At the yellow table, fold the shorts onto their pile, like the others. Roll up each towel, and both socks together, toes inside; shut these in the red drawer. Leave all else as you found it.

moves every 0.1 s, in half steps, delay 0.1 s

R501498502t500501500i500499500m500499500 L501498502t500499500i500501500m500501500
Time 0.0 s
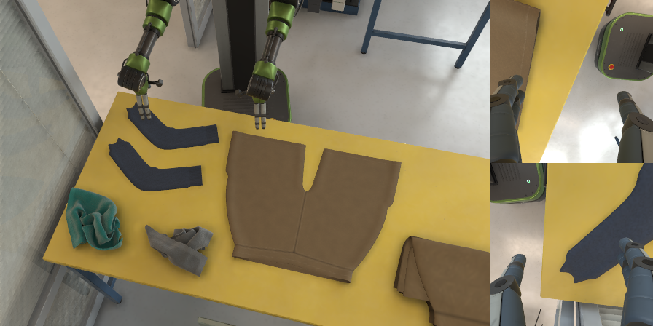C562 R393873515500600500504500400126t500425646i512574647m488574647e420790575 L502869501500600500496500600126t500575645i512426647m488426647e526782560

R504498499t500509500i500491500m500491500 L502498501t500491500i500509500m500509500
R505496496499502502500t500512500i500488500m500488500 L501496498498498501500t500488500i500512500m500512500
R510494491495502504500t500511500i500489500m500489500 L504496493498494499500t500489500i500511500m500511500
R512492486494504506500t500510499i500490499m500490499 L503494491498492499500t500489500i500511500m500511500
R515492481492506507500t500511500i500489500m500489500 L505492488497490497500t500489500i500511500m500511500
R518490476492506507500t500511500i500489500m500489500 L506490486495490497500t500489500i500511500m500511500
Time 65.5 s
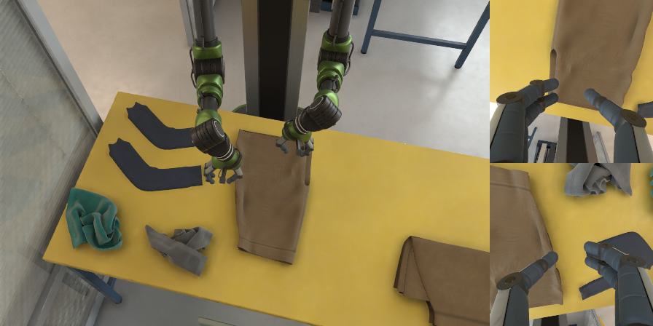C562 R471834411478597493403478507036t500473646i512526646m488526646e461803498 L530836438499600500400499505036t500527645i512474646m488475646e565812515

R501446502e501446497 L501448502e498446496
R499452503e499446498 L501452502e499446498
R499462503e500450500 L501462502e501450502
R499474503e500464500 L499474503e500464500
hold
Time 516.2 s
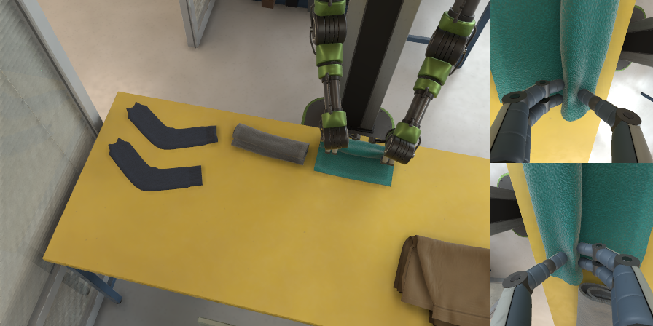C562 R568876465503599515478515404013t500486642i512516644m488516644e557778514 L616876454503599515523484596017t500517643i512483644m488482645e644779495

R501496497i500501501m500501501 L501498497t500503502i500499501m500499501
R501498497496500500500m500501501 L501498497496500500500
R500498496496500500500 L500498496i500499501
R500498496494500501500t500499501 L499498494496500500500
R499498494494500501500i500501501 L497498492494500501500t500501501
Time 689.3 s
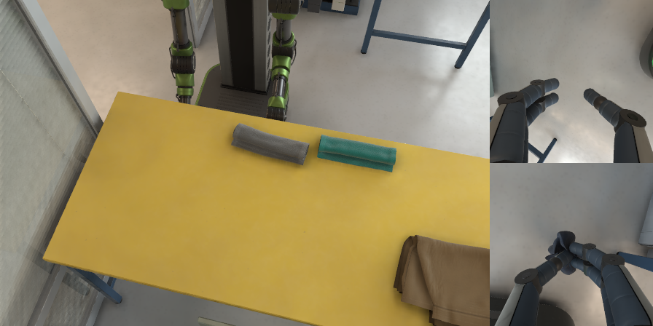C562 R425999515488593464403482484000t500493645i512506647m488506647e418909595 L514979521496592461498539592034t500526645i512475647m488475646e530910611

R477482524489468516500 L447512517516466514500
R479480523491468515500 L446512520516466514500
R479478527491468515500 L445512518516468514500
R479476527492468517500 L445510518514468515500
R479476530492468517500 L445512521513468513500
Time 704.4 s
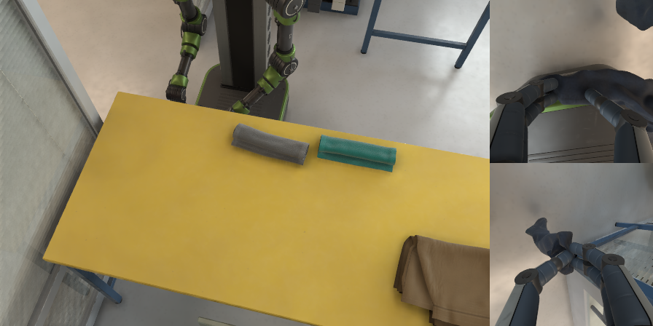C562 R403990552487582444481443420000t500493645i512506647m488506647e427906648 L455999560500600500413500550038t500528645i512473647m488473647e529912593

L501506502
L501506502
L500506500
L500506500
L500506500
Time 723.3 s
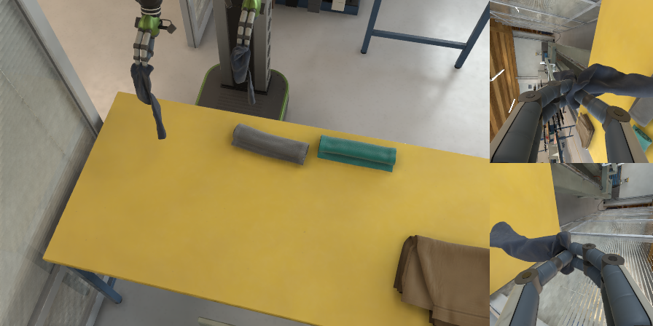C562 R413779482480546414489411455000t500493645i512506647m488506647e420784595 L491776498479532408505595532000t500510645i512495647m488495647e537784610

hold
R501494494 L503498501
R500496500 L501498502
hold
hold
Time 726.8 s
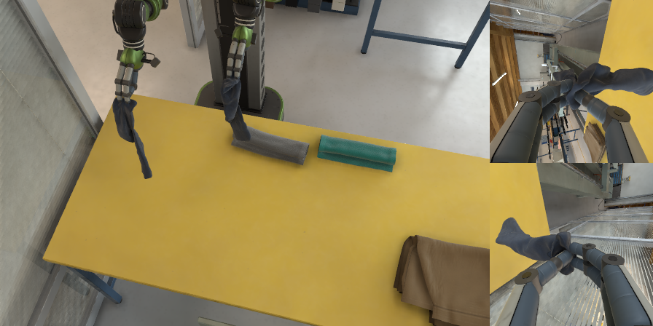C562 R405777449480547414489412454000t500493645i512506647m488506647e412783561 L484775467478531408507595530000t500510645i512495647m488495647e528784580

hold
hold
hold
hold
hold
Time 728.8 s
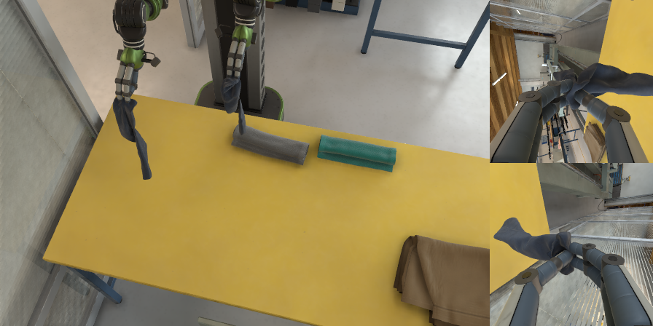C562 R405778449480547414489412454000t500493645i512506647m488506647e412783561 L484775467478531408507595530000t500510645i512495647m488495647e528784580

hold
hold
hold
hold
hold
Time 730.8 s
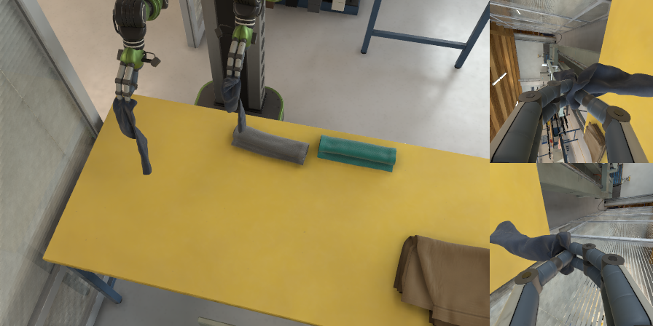C562 R405778449480547414489412454000t500493645i512506647m488506647e412783561 L484775467478531408507595530000t500510645i512495647m488495647e528784580

hold
hold
hold
hold
hold
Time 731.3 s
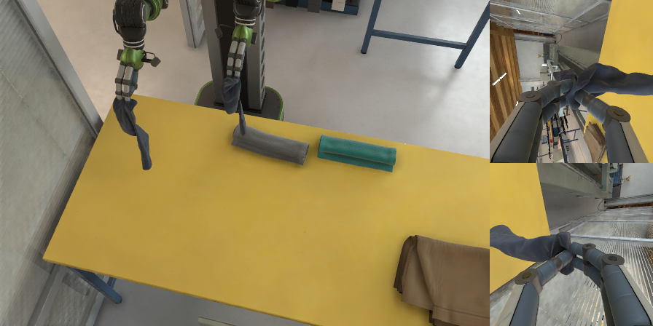C562 R405778449480547414489412454000t500493645i512506647m488506647e412783561 L484775467478531408507595530000t500510645i512495647m488495647e528784580

hold
hold
hold
hold
hold
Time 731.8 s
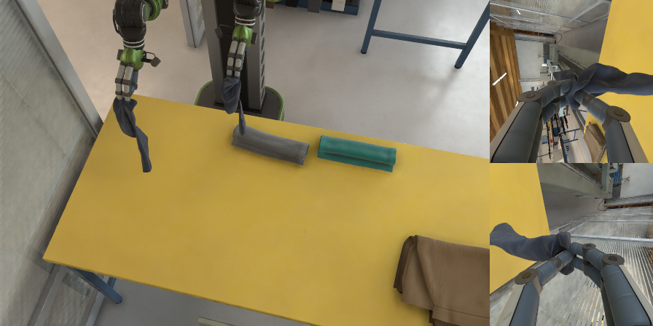C562 R405778449480547414489412454000t500493645i512506647m488506647e412783561 L484775467478531408507595530000t500510645i512495647m488495647e528784580

hold
hold
hold
hold
hold
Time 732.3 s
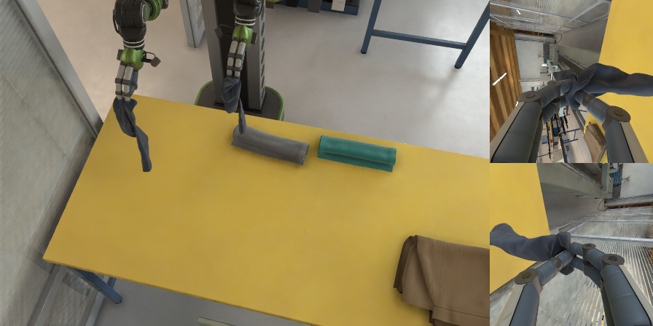C562 R405778449480547414489412454000t500493645i512506647m488506647e412783561 L484775467478531408507595530000t500510645i512495647m488495647e528784580

hold
hold
hold
hold
hold
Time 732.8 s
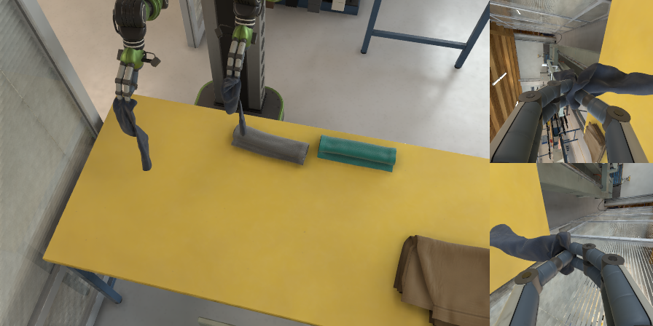C562 R405778449480547414489412454000t500493645i512506647m488506647e412783561 L484775467478531408507595530000t500510645i512495647m488495647e528784580

hold
hold
hold
hold
hold
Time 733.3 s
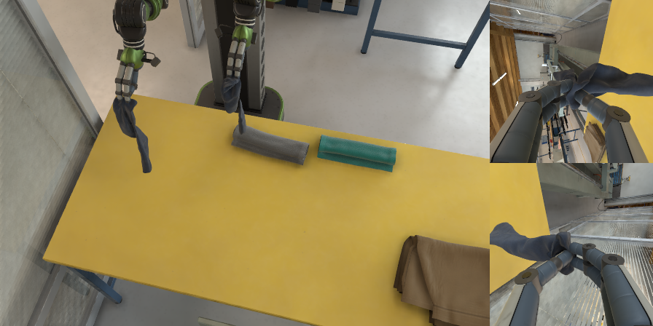C562 R405778449480547414489412454000t500493645i512506647m488506647e412783561 L484775467478531408507595530000t500510645i512495647m488495647e528784580

hold
hold
hold
hold
hold
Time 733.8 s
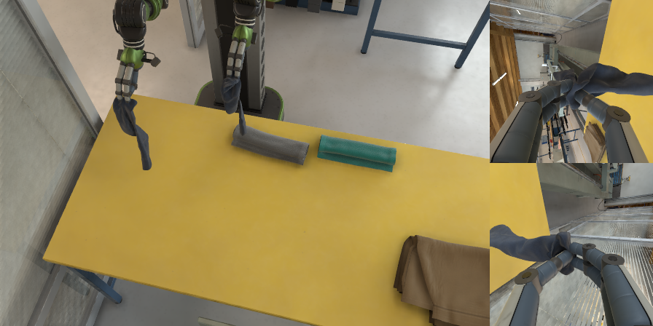C562 R405778449480547414489412454000t500493645i512506647m488506647e412783561 L484775467478531408507595530000t500510645i512495647m488495647e528784580

hold
hold
hold
hold
hold
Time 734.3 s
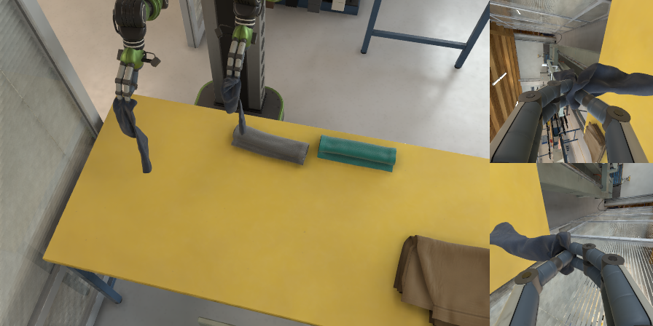C562 R405778449480547414489412454000t500493645i512506647m488506647e412783561 L484775467478531408507595530000t500510645i512495647m488495647e528784580

hold
hold
hold
hold
hold
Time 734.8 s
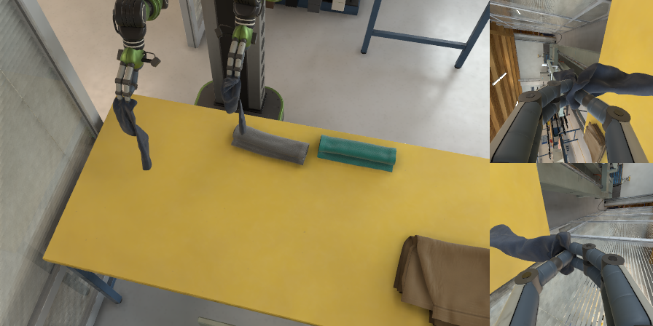C562 R405778449480547414489412454000t500493645i512506647m488506647e412783561 L484775467478531408507595530000t500510645i512495647m488495647e528784580

hold
hold
hold
hold
R501498497500496500500
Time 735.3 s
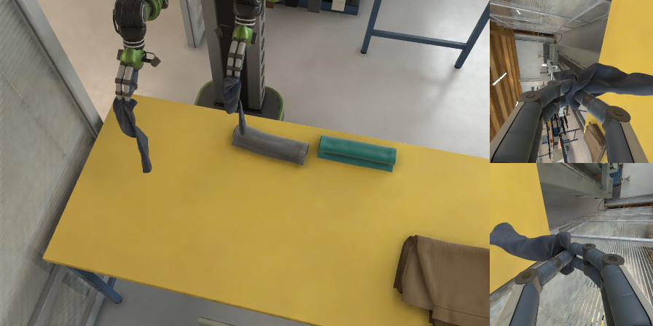C562 R405778449480547414489412454000t500493645i512506647m488506647e412783561 L484775467478531408507595530000t500510645i512495647m488495647e528784580

R498500489500494500500
R497502481498490501500
R497504473497486499500
R496504464497480499500
R495508458497476499500
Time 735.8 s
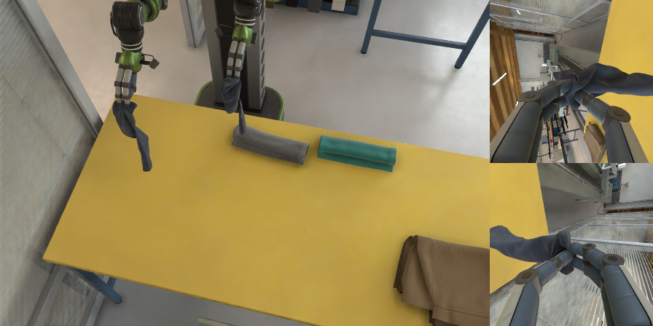C562 R405778446485547413492412454000t500493645i512506647m488506647e411782559 L484775467478531408507595530000t500510645i512495647m488495647e528784580

R493510452498474501500
R494516449498472501500
R495518447498472501500
R497522450500472500500
R498524456500474500500
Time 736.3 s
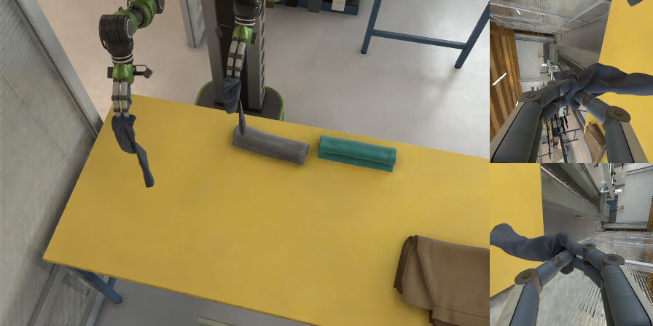C562 R404781435502546411501411454000t500493645i512506647m488506647e408780552 L484775467478531408507595530000t500510645i512495647m488495647e528784580

R499526465500474500500
R503528475500476500500
R504528483503478501500
R506534491504482502500
R507536496504484502500
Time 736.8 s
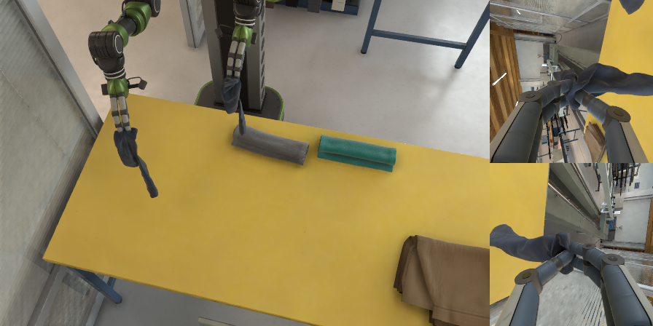C562 R405787428517546413508411454000t500493645i512506647m488506647e406778548 L484775467478531408507595530000t500510645i512495647m488495647e528784580

R509544499506484501500
R509550499506484501500
R507556500506484501500
R507560500504486502500
R507560500506488501500
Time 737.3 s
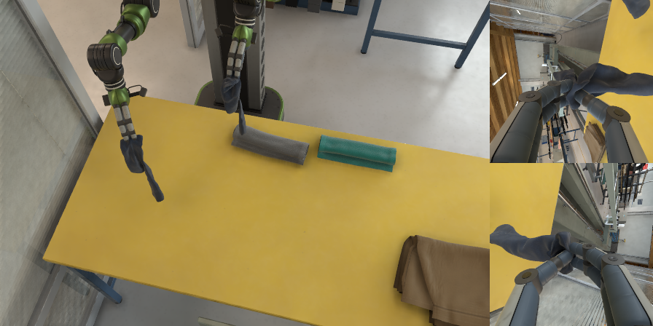C562 R406796427526550417515413453000t500493645i512506647m488506647e406778547 L484775467478531408507595530000t500510645i512495647m488495647e528784580

R510560501506490501500
R510556501506492501500
R511554502
R511550507504498502500
R514546515506500501500
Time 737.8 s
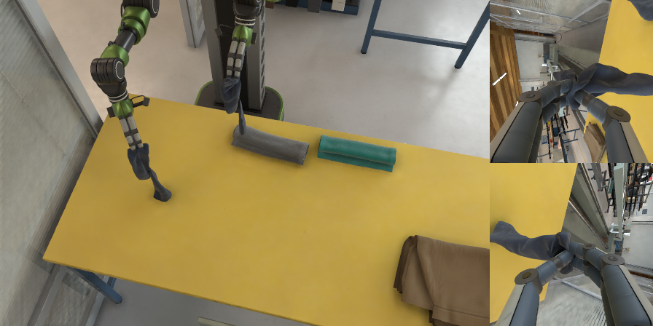C562 R408809427531553421519415451000t500493645i512506647m488506647e406778547 L484775467478531408507595530000t500510645i512495647m488495647e528784580

R518542524507502503500
R520542532509502504500
R522540538509504504500
R524540542509506504500
R522538543509506504500
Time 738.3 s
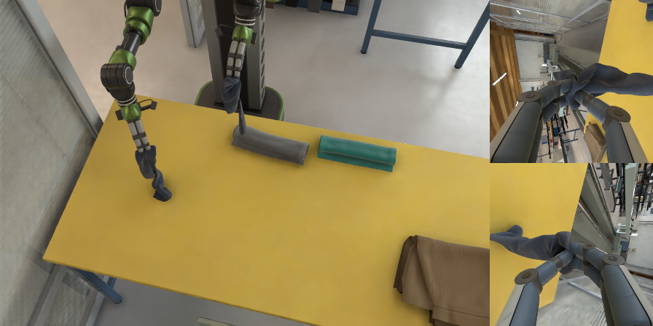C562 R412819431530557424520418446000t500493645i512506647m488506647e407779550 L484775467478531408507595530000t500510645i512495647m488495647e528784580

R521536544509508504500
R518534543507508503500
R517534541507508503500
R515534543507510503500
R517532541508510502500
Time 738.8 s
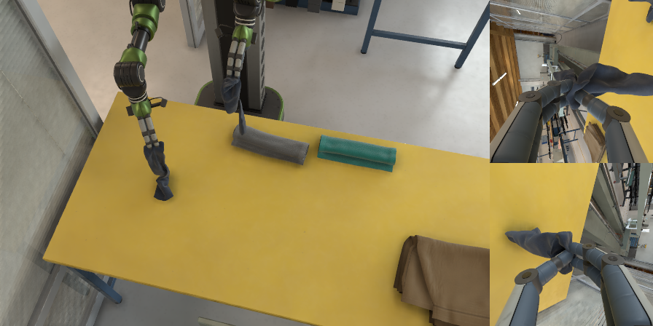C562 R416827440524563426519422440000t500493645i512506647m488506647e410782557 L484775467478531408507595530000t500510645i512495647m488495647e528784580

R516532544508512502500
R516530544508512502500
R515526543507512500500
R512522537506512501500
R510518534506510501500
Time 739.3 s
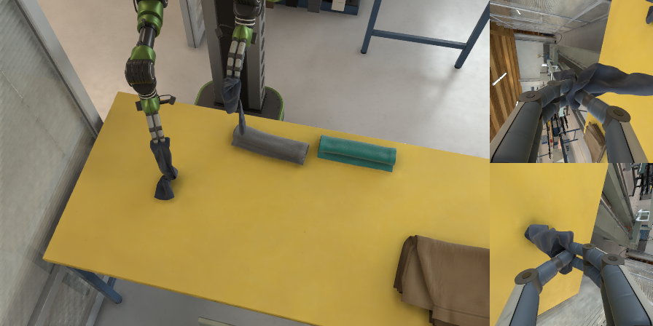C562 R419834449516567428514426434000t500493645i512506647m488506647e411784565 L484775467478531408507595530000t500510645i512495647m488495647e528784580

R508516528504510502500
R506512525503508501500
R505508518
R503504512502502499500
hold
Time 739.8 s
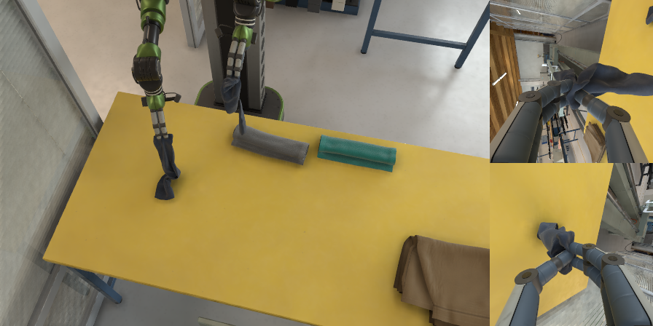C562 R420837454512569429511428432000t500493645i512506647m488506647e412785568 L484775467478531408507595530000t500510645i512495647m488495647e528784580

hold
hold
hold
R502500506500502500500
R501502513501504502500
R505506523503504501500
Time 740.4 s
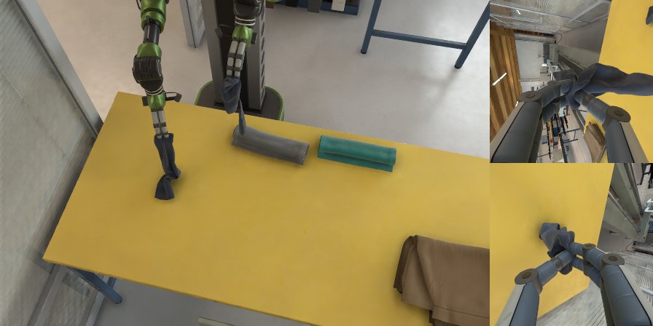C562 R420838455511570429510428431000t500493645i512506647m488506647e412785569 L484775467478531408507595530000t500510645i512495647m488495647e528784580

R506510532506506501500
R509514540506508501500
R507518545507510500500
R509522551507510500500
R510522553507510500500
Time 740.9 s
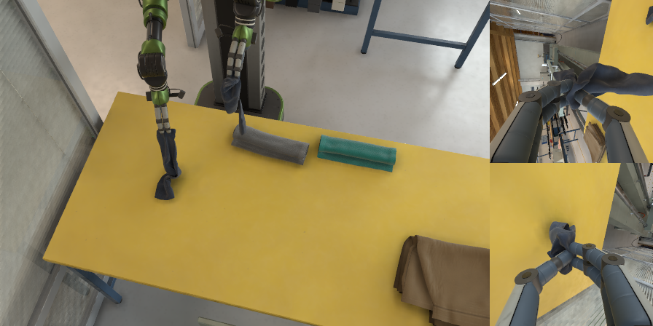C562 R422841463506573432507431428000t500493645i512506647m488506647e412786575 L484775467478531408507595530000t500510645i512495647m488495647e528784580

R509524556508510502500
R508524554508510502500
R508526554509510499500
R507526552509510499500
R507528552509510499500
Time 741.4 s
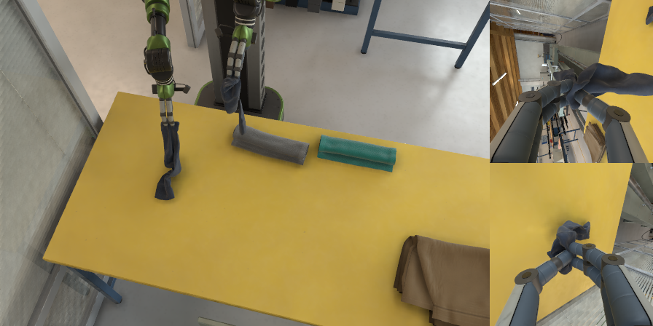C562 R423846473502576436502436424000t500493645i512506647m488506647e412786581 L484775467478531408507595530000t500510645i512495647m488495647e528784580

R507528552507512500500
R507530552507512500500
R506530551507512500500
R505530549509510499500
R503532550509510499500
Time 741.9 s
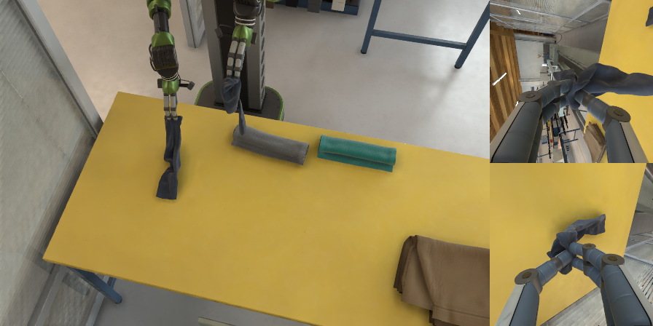C562 R424852484496580440496440420000t500493645i512506647m488506647e411787587 L484775467478531408507595530000t500510645i512495647m488495647e528784580

R503534550507512500500
R503536550506512498500
R502536548506512498500
R502534548506510498500
R503536550506508498500
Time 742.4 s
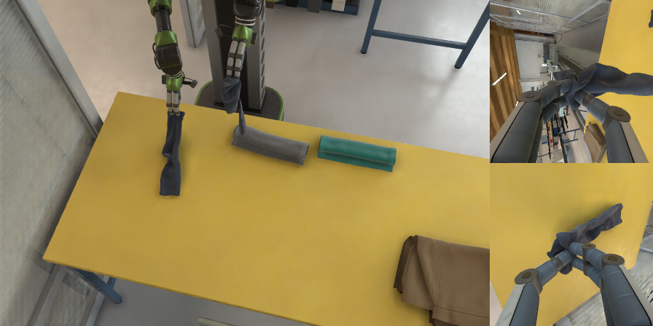C562 R424860494492583445489444418000t500493645i512506647m488506647e410786592 L484775467478531408507595530000t500510645i512495647m488495647e528784580

R504536547506508498500
R504536547506508498500
R501536547506508498500
R501536547504506500500
R502536544504506500500
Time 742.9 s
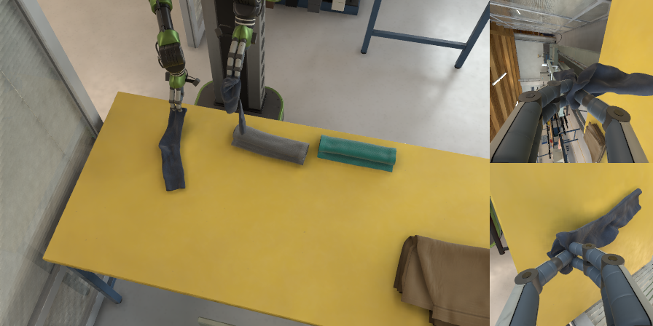C562 R425868503490585449483448416000t500493645i512506647m488506647e409786597 L484775467478531408507595530000t500510645i512495647m488495647e528784580

R501532539
R501528532502504499500
R500522526
R500516519
R501508513
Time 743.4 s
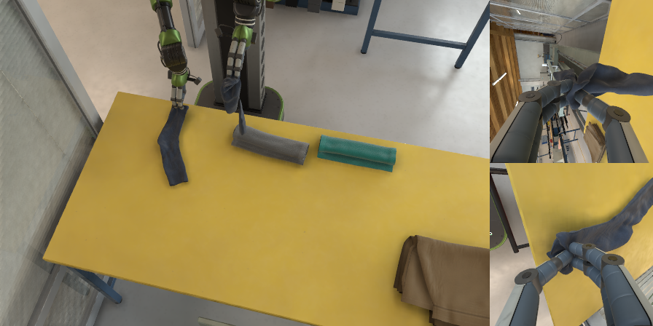C562 R425874510488586451481450416000t500493645i512506647m488506647e408786601 L484775467478531408507595530000t500510645i512495647m488495647e528784580

hold
hold
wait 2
R498500501504500500500
R498498501510500496500
R500498500516500495500
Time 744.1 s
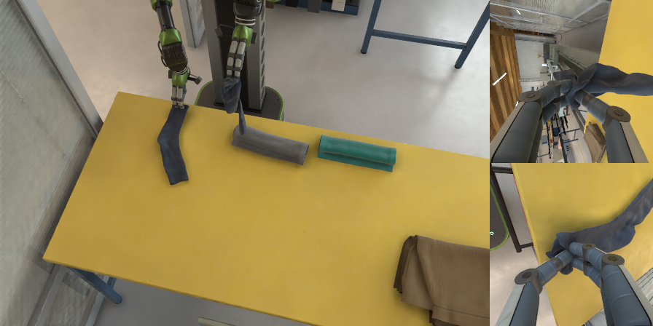C562 R425875512489587452481451415000t500493645i512506647m488506647e408786601 L484775467478531408507595530000t500510645i512495647m488495647e528784580

R500498500520502494500
R500500500525500494500
R499498498525500494500
R497498499527500495500
R499498498525500494500
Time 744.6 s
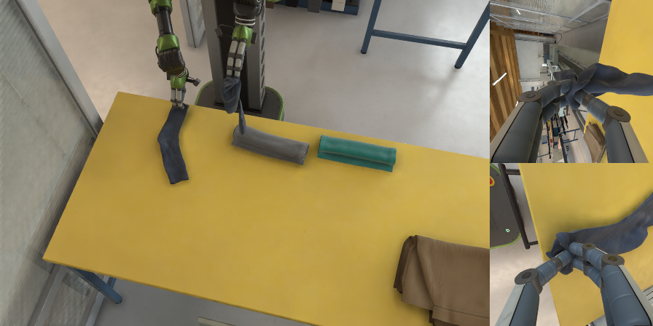C562 R425875512492593464479463409000t500493645i512506647m488506646e409786595 L484775467478531408507595530000t500510645i512495647m488495647e528784580

R499498498525500494500
R498500501525500494500
R497500499527500495500
R499500498527500495500
R498502497529500493500
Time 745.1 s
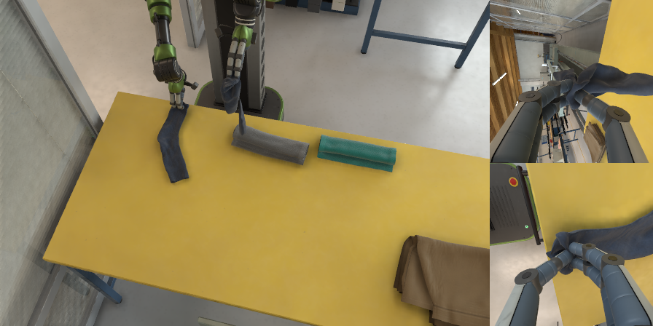C562 R424875512496598482478481404000t500493645i512506647m488505646e411787585 L484775467478531408507595530000t500510645i512495647m488495647e528784580

R498504497531500492500
R497506495531500492500
R497510492526500493500
R496514490518500495500
R495516489508500497500
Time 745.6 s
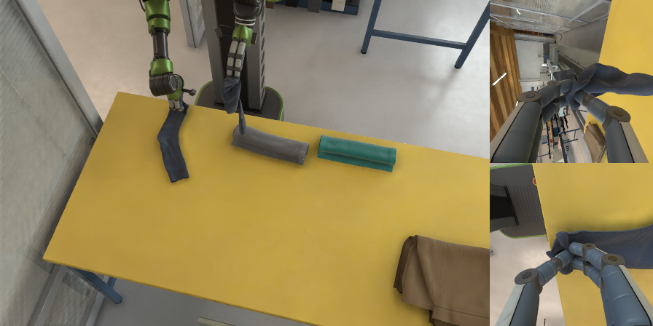C562 R424876511501600503477503403000t500493645i512506647m488505646e413785570 L484775467478531408507595530000t500510645i512495647m488495647e528784580

R496518486498500501500
R496518486489500502500
R499514491
hold
R500502500
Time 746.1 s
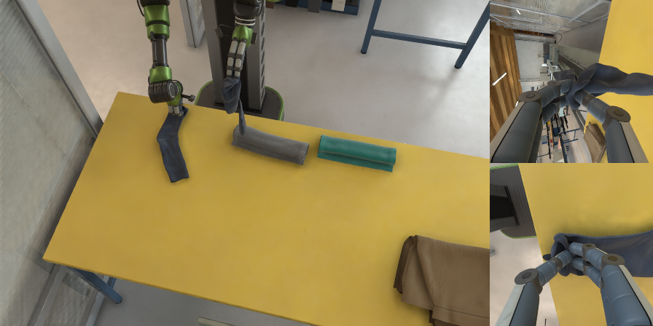C562 R423880508501600503477503403000t500493645i512506647m488505646e413784565 L484775467478531408507595530000t500510645i512495647m488495647e528784580

R498500501498500501500
hold
hold
hold
hold
hold
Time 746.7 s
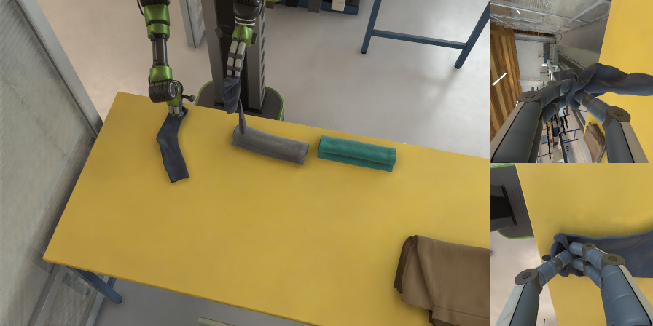C562 R423880508500600502477502403000t500493645i512506647m488505646e413784565 L484775467478531408507595530000t500510645i512495647m488495647e528784580

hold
hold
R501502502
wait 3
Rt500512493i500489494m500491495
Rt500499498i500502498m500503499
Rt500484500i500516500m500517500
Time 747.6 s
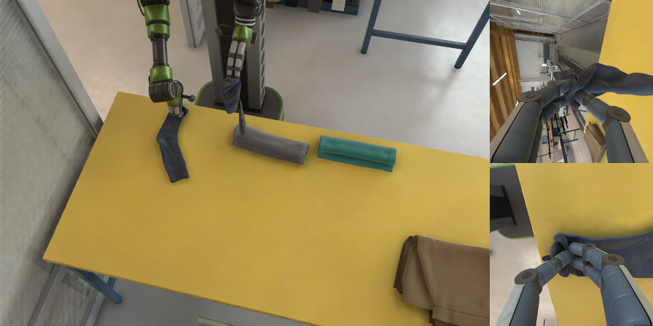C562 R423880508500600502477502403000t500493645i512506647m488506646e413784565 L484775467478531408507595530000t500510645i512495647m488495647e528784580

Rt500479501i500521500m500521500
Rt500479502i500520501m500520501
Rt500490500i500511500m500514500
Rt500497500i500504500m500510500
hold
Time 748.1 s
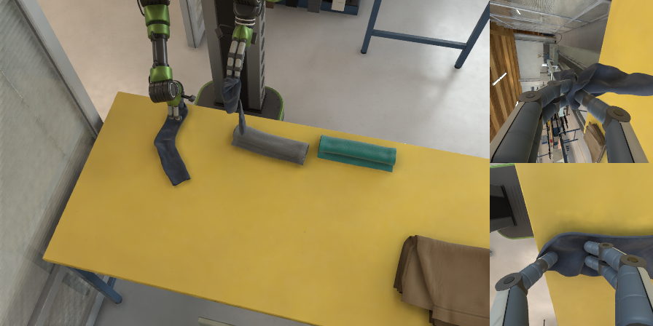C562 R423880508500600502477502403039t500471645i512527646m488529646e413784565 L484775467478531408507595530000t500510645i512495647m488495647e528784580

R499500503i500499500m500503500
R500500504t500506499i500495499m500495500
R500500507t500512497i500491498m500489499
R502500511t500515495i500488497m500486498
R502500511t500509497i500492498m500490498
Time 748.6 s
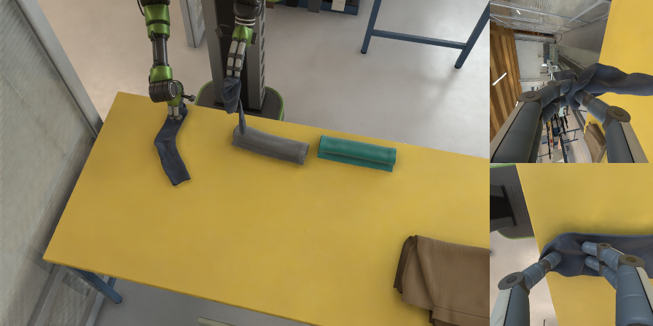C562 R423881508500600502477502403021t500482643i512519645m488522645e413784566 L484775467478531408507595530000t500510645i512495647m488495647e528784580

R504498510t500503500i500496500m500495500
R503498508t500498502i500500501m500499501
R503498508t500497503i500501502m500501502
R501500509m500501501
R502500511
